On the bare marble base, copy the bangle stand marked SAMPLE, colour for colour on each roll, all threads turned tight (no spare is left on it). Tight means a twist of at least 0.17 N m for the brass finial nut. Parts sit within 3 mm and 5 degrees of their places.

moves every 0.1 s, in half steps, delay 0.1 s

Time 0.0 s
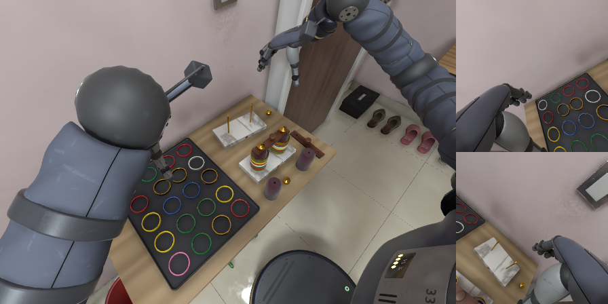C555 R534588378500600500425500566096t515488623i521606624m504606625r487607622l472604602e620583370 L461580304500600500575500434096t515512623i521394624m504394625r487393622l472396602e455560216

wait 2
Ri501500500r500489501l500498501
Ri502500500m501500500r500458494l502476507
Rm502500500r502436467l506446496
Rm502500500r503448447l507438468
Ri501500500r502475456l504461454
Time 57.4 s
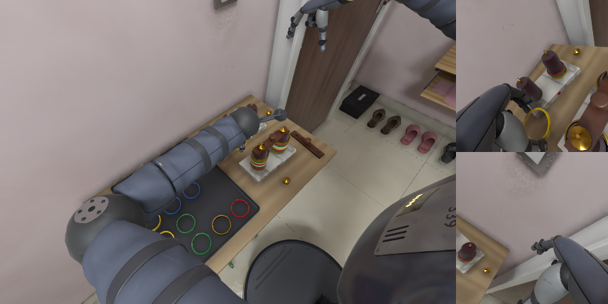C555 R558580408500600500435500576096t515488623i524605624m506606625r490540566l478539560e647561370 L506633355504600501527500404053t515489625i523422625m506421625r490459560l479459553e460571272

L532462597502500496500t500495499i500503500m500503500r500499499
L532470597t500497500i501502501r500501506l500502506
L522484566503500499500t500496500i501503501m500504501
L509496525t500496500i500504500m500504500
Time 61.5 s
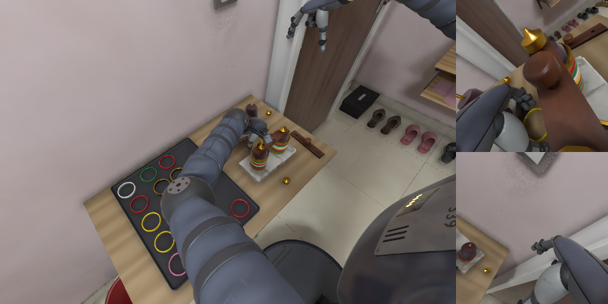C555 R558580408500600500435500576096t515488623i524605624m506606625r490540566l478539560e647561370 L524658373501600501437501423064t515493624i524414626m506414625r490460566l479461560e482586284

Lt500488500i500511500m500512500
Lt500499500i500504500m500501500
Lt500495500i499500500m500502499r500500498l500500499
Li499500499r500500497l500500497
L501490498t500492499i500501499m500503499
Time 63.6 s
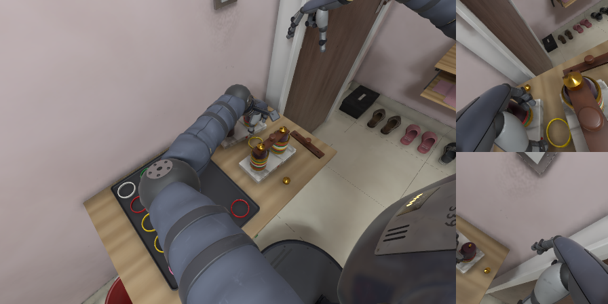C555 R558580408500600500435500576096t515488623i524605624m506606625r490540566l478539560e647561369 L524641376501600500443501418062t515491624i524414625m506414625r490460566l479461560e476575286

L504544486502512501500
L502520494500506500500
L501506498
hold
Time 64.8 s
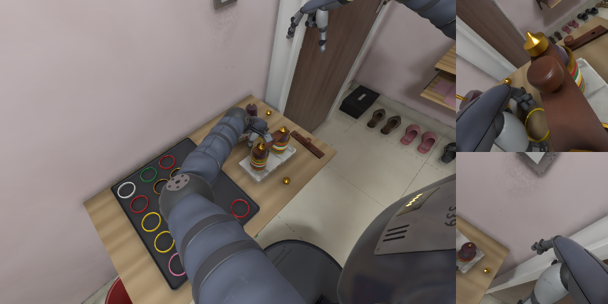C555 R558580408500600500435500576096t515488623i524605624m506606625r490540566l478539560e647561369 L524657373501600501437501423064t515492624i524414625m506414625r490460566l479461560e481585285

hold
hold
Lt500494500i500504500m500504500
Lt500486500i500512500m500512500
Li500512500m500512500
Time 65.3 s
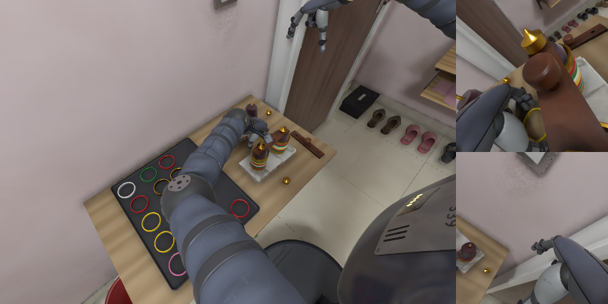C555 R558580408500600500435500576096t515488623i524605624m506606625r490540566l478539560e647561369 L524658373501600501437501423063t515492624i524415625m506414625r490460566l479461560e482585285

Lt500488500i500512500m500512500
Lt500497500i499500500m500500499r500500499l500500499
Lt500494500m500501499r500500497l500500497
L498500499i499499499m500500499
L498480499t501493499i500502499m500502499r500500497
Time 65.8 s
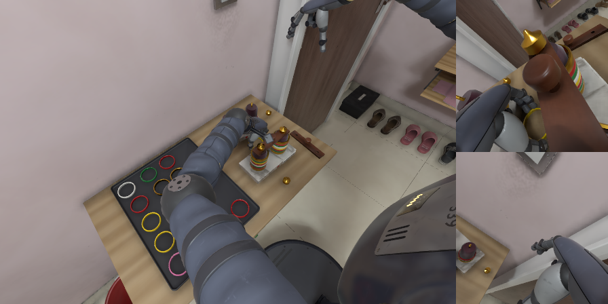C555 R558580408500600500435500576096t515488623i524605624m506606625r490540566l478539560e647561369 L525658373501600501437501423054t515489625i524421626m506420625r490460565l479461559e482585285

L499456502500498500500m500503499r500500497l500500498
L499432508500492500500
L496418514501486498500i500503500r500500497l500499498
L496404520499480497500e478442510
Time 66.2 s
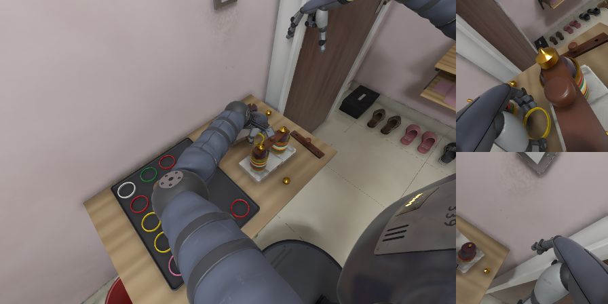C555 R558580408500600500435500576096t515488623i524605624m506606625r490540566l478539560e647561369 L524651374501600501438501422053t515488624i524420625m506420625r491460562l479461556e478581285

L495400526499476497500e485434515
L495410533499470497500t500494500m500503500r499499499l500499499
L493428536497466497500
L492450538498464495500
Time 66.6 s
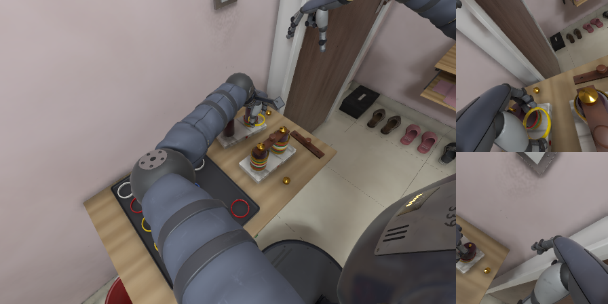C555 R558580408500600500435500576096t515488623i524605624m506606625r490540566l478539560e647561369 L523629380502600501454502411053t515488624i524420625m506420625r490460560l478460555e475568288

L492472540498462495500
L492490540497462497500
L492500540499464497500
L492506538499464497500
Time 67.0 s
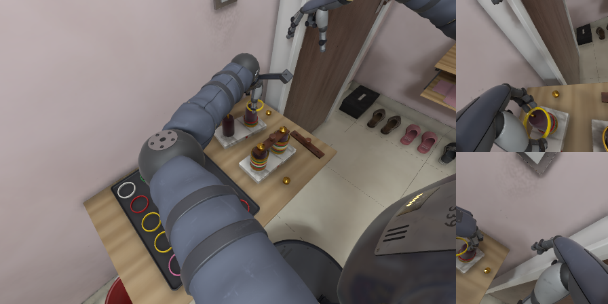C555 R558580408500600500435500576096t515488623i524605624m506606625r490540566l478539560e647561369 L521621388506600499481501402053t515488624i524420625m506420625r490459559l478459554e480564292

L494510534499466497500
L494512528501474498500
L496512520501482498500
L498506510500490500500
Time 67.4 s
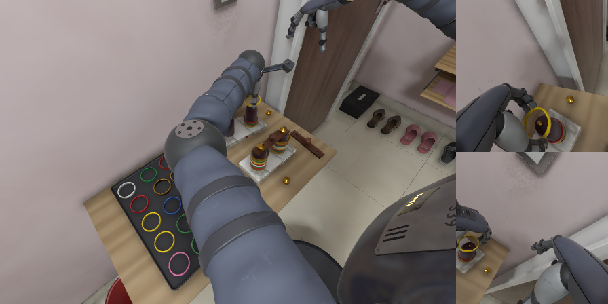C555 R558580408500600500435500576096t515488623i524605624m506606625r490540566l478539560e647561369 L520623396508600500505500400053t515488624i524420625m506420625r490459559l478459554e488564297

hold
hold
hold
L502518496
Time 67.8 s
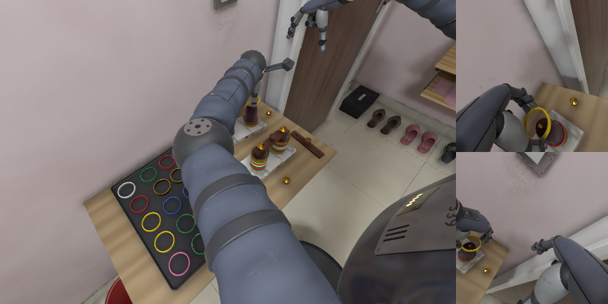C555 R558580408500600500435500576096t515488623i524605624m506606625r490540566l478539560e647561369 L520624397509600501510500400053t515488624i524420625m506420625r490459559l478459554e490565298

L502540494
L502554496
L501560498
L500562500
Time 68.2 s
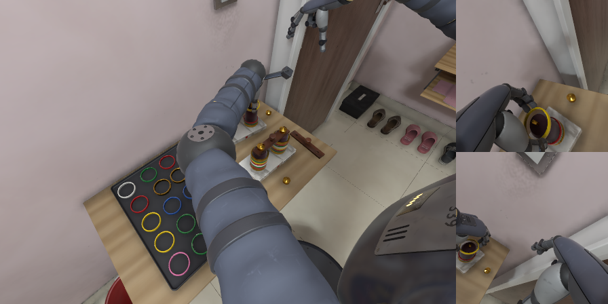C555 R558580408500600500435500576096t515488623i524605624m506606625r490540566l478539560e647561369 L520631397508600501509500400053t515488624i524421625m506420625r490459559l478459554e491569297

L500556500
L500540500
L498526499
L498514499
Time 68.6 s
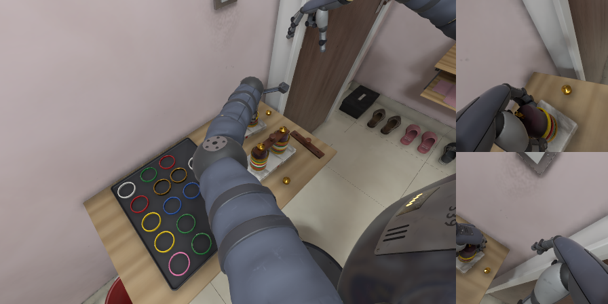C555 R558580408500600500435500576096t515488623i524605624m506606625r490540566l478539560e647561369 L520643397508600501509500400053t515488624i524421625m506420625r490459559l478459554e496575297

L501504498
hold
hold
Lt500495500i499502500
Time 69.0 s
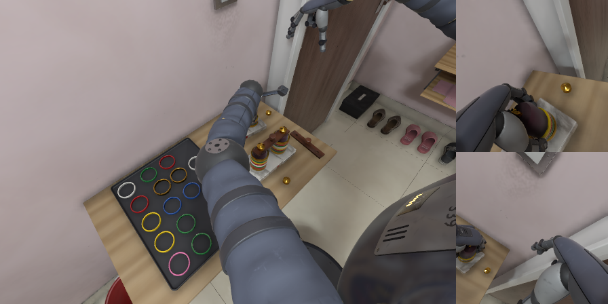C555 R558580408500600500435500576096t515488623i524605624m506606625r490540566l478539560e647561369 L520645396508600501509500400053t515488624i524421625m506420625r490459559l478459554e497576297

Lt500498500i500501500m500501500
Lt500501500i500499500m500499500
Lt500502500i500498500m500498500
Lt500503500i500496500m500496500
Lt500504500i500495500m500495500
hold
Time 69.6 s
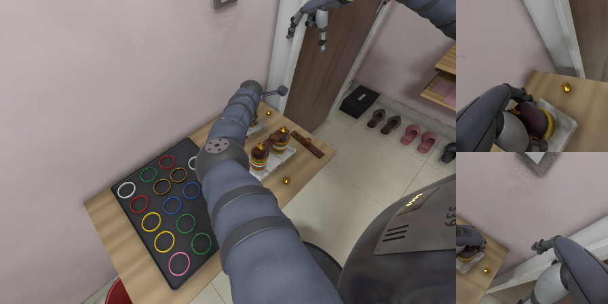C555 R558580408500600500435500576096t515488623i524605624m506606625r490540566l478539560e647561369 L520645396509600501509500400058t515490624i524417625m506417625r490459559l478459554e497576297

hold
L502494501
L502472501
L500446500i500499500r500500502l500500501
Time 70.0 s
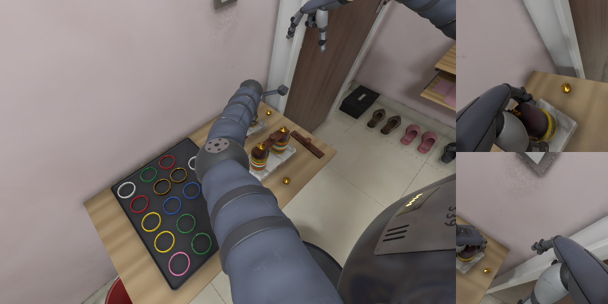C555 R558580408500600500435500576096t515488623i524605624m506606625r490540566l478539560e647561369 L520644397509600501509500400064t515493624i524415625m506414625r490459559l478459554e497576297

L494418498r500500503l500500502
L487406490r500500504
L460426466499500502500l501502503
L434458441499500502500t500499500r500500502l501502503
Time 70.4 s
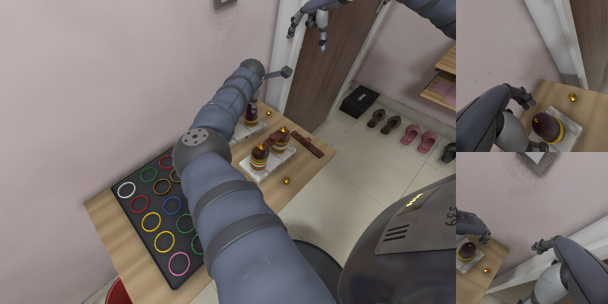C555 R558580408500600500435500576096t515488623i524605624m506606625r490540566l478539560e647561369 L519629396508600501510500400065t515493624i524414625m506414625r490459562l478459556e489569296

L417482430501500503500r500500502e402484438
L414494426500500504500r500500502
L417502425l500500501
L418510428498500504500
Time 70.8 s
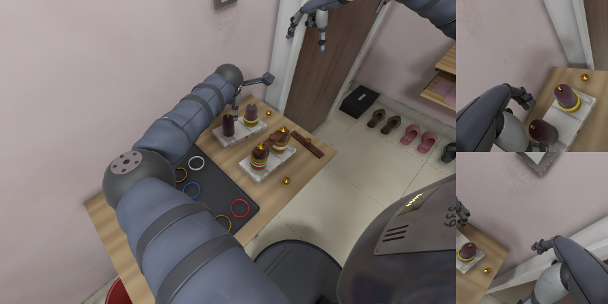C555 R558580408500600500435500576096t515488623i524605624m506606625r490540566l478539560e647561369 L501623380505600502510502400064t515493624i524414625m506414625r490459565l479461559e469565284

L419524430e440500426
L423540432498500504500
L425554435
L432566440499500502500
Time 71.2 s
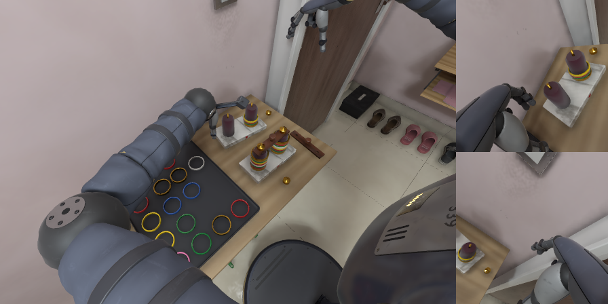C555 R558580408500600500435500576096t515488623i524605624m506606625r490540566l478539560e647561369 L483629365502600502510502401064t515493624i524414625m506414625r490459565l478461559e456566268

L439570445498500504500
L445572450
L457562462499500502500
L472544475
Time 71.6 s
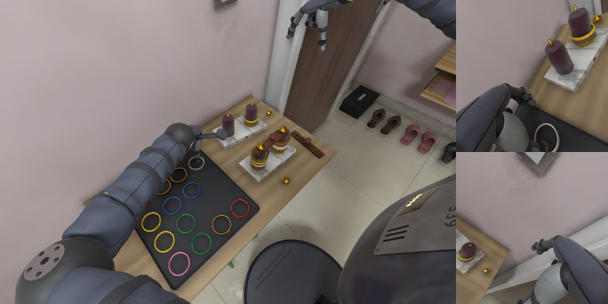C555 R558580408500600500435500576096t515488623i524605624m506606625r490540566l478539560e647561369 L472642354501600501510501401064t515493624i524414625m506414625r490459565l478461559e451572255

L487522490
hold
hold
L500498500
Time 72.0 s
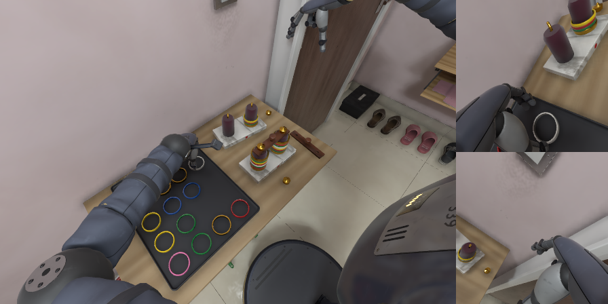C555 R558580408500600500435500576096t515488623i524605624m506606625r490540566l478539560e647561369 L468648351500600501510501400064t515493624i524414625m506414625r490459565l478461559e451575252

Le498492504
hold
L501506498
L503518499
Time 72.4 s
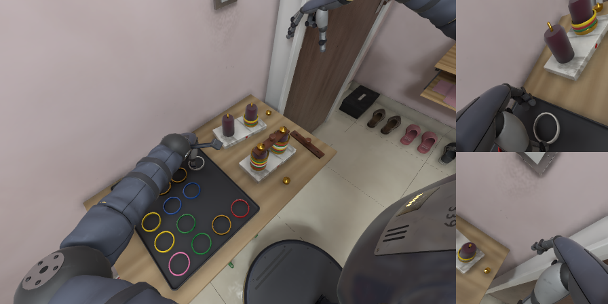C555 R558580408500600500435500576096t515488623i524605624m506606625r490540566l478539560e647561369 L468648351500600501510501401064t515493624i524414625m506414625r490459565l478461559e450574253

L503528499
L500532500
L500530500
L500522500502502501500
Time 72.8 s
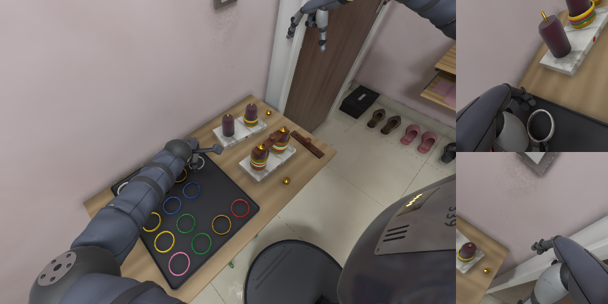C555 R558580408500600500435500576096t515488623i524605624m506606625r490540566l478539560e647561369 L468654351500600501510501401064t515493624i524414625m506414625r490459565l478461559e452577253

L500514500
L501506498
L501502498
hold
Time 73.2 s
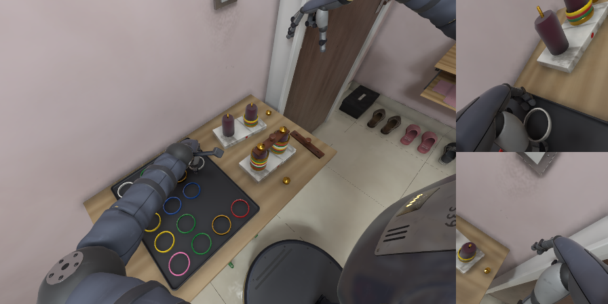C555 R558580408500600500435500576096t515488623i524605624m506606625r490540566l478539560e647561369 L468657351500600502509502400064t515492624i524414625m506414625r490459565l478461559e453579254

hold
Lt500492500i500509500m500508500
Lt500488500i500512500m500512500
Li500512500m500512500
Lt501494500
Lt501496500i499501500m500501499
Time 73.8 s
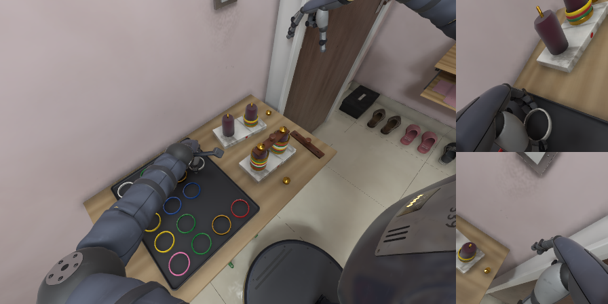C555 R558580408500600500435500576096t515488623i524605624m506606625r490540566l478539560e647561369 L468657351500600501509501400053t514490625i524423626m506422626r490459565l478461559e453578254

Lt501494500r500500497l501500497
L500490500
L500470500t501493500i500502500m500502500r500500497
L508448508i500503499r500500497l500499498
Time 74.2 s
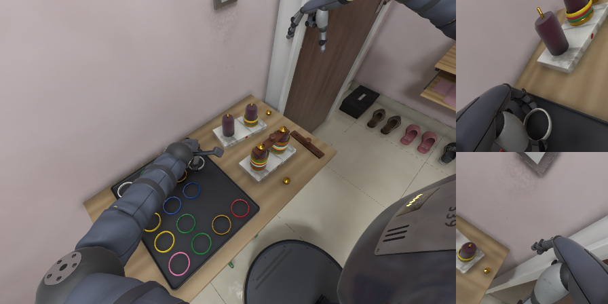C555 R558580408500600500435500576096t515488623i524605624m506606625r490540566l478539560e647561369 L468655351500600502509502400053t515490625i524422626m506421625r490459563l479461557e452578253

L519434517e493466512
L532424527498500499500
L541418537t500494499m500503499r500499498l500499498
L548420545499500497500
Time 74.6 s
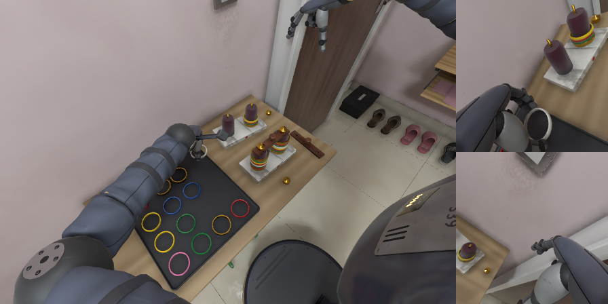C555 R558580408500600500435500576096t515488623i524605624m506606625r490540566l478539560e647561369 L472642354500600501509501400053t515490625i524422625m506421626r490459561l478460555e451572256

L556426548
L562436553e525468559
L568450560499500497500
L572466566
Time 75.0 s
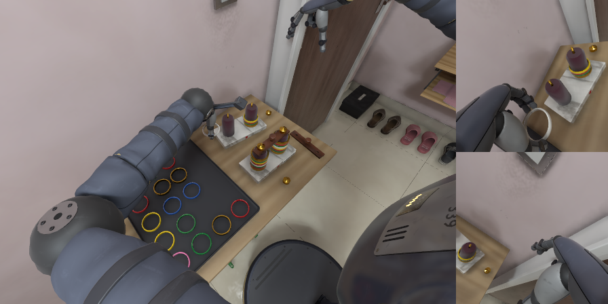C555 R558580408500600500435500576096t515488623i524605624m506606625r490540566l478539560e647561369 L486625366501600501509501400053t515490624i524422625m506422625r490458559l478459554e455565266

L576480567501500498500
L577492568501500498500
L577500568e573500568
L577506568501500498500e579498564
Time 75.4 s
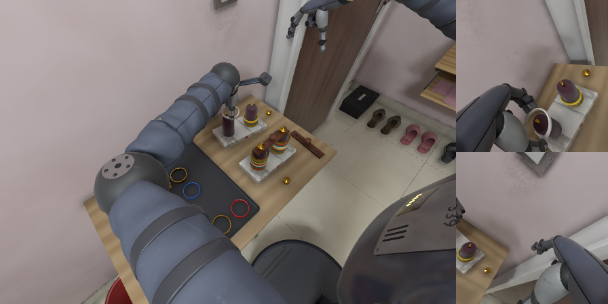C555 R558580408500600500435500576096t515488623i524605624m506606625r490540566l478539560e647561370 L502621381503600500509500400053t515490624i524422625m506422625r490458559l478459554e467564282

L576508567
L565512556501498498500
L547512542
L526508524503500499500
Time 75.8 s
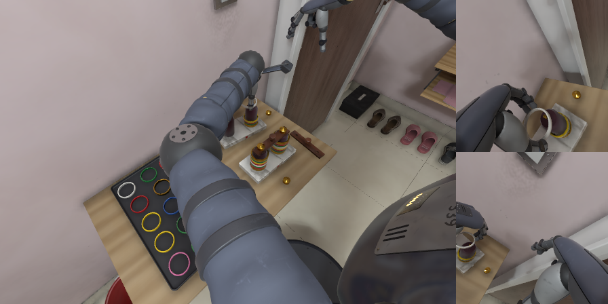C555 R558581408500600500435500576096t515488623i524605624m506606625r490540566l478539560e647561369 L517623394505600500510499400053t515490624i524422625m506422625r490458559l478459554e485565295

hold
L500500500t499494500
hold
hold
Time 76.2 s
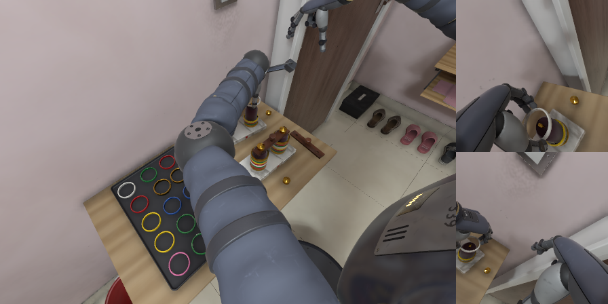C555 R558580408500600500435500576096t515488623i524605624m506606625r490540566l478539560e647561369 L520624397505600501510500400053t514490624i524422625m506422625r490458559l478459554e491566298

L499516502
L499536502
L500550500
L500554500
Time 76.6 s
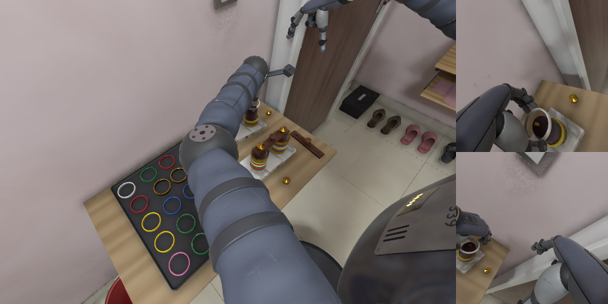C555 R558580408500600500435500576096t515488623i524605624m506606625r490540566l478539560e647561369 L520629397505600501510500400053t514490624i524422625m506422625r490458559l478459554e492568298

L500554500
L500550500
L500538500
L498524499
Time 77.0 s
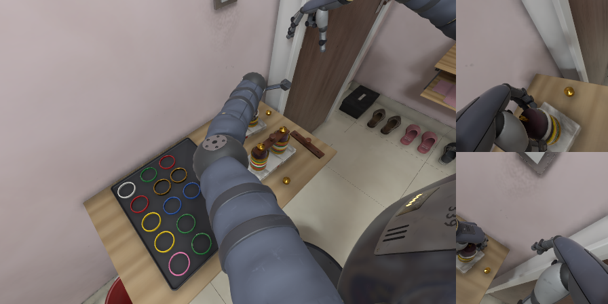C555 R558580408500600500435500576096t515488623i524605624m506606625r490540566l478539560e647561369 L520641397505600501509500400053t514490624i524422625m506422625r490458559l478459554e496574297

hold
L500502500
hold
hold
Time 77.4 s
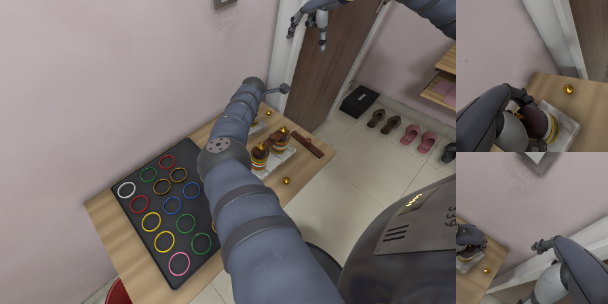C555 R558580408500600500435500576096t515488623i524605624m506606625r490540566l478539560e647561369 L520643397505600501509500400053t514490624i524422625m506422625r490458559l478459554e498576297

Lt501495500i500502500
Lt500498500i500501500m500501500
Lt500501500i500499500m500499500
Lt500502500i500498500m500498500
Lt500503500i500496500m500496500
Lt500504500i500495500m500495500
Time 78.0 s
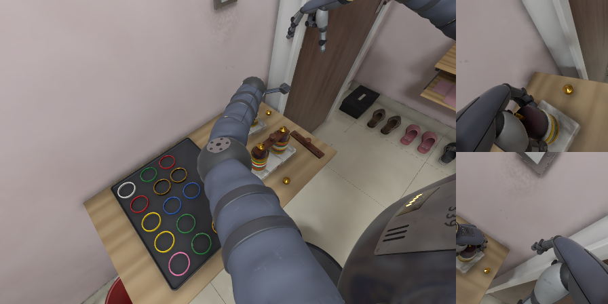C555 R558580408500600500435500576096t515488623i524605624m506606625r490540566l478539560e647561369 L520643397505600501510500400056t514491624i524421625m506420625r490458559l478459554e498576297

Lt500502500i500494500m500494500r500500502l500500502
Lt501500500l500500503
L500494500l501502505
L500472500r500500502l501502503e488480503
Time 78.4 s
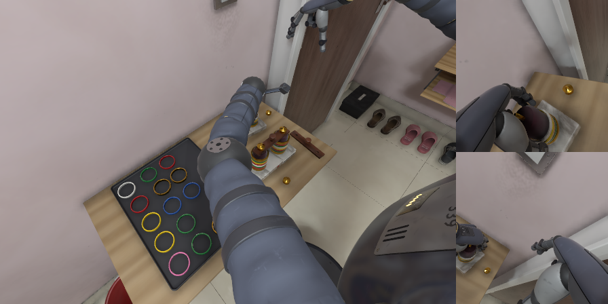C555 R558580408500600500435500576096t515488623i524605624m506606625r490540566l478539560e647561369 L520643397505600501510500400065t514494624i524414625m506414625r490459561l478459556e498576297

L499446497r500500502l501501503e473466502
L494422489r500500502e454458495
L487414475r500500502
L469440445r500500502
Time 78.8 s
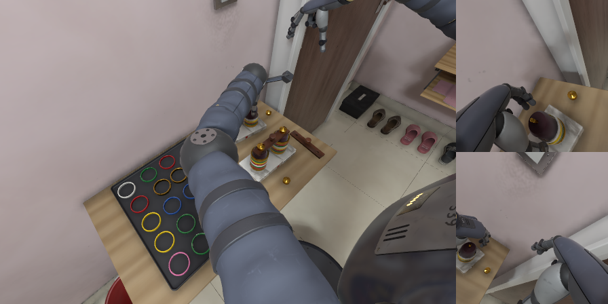C555 R558581408500600500435500576096t515488623i524605624m506606625r490540566l478539560e647561369 L519630396505600501510501400064t515493624i524414625m506414625r490459563l479461559e492570297

L453474417499500502500
L446498403r500501501e400492429
L447512401r500501501
L447522401
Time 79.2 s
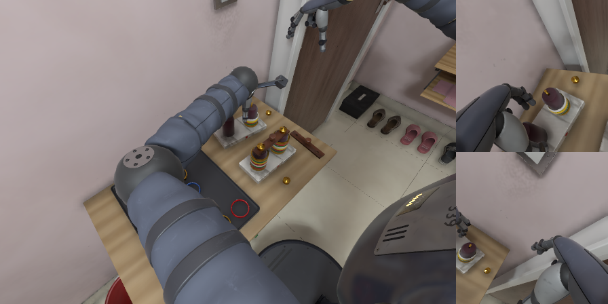C555 R558580408500600500435500576096t515488623i524605624m506606625r490540566l478539560e647561369 L509625378504600502510502400064t515493624i524414625m506414625r490459565l479461559e472565286

L449526402497500501500
L448528404r500500501e439506415
L446530403499500502500e446504414
L446530403
